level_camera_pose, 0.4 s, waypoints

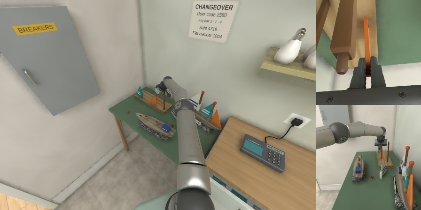R -19 649 881, -42 83 37, -67 0 -74, 7. Head -19 41. Camera 1607, 0 66 75, 100 0 0
R495662470458583537433500426007 E500500

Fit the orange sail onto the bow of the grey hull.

R492653467459583539418485444000
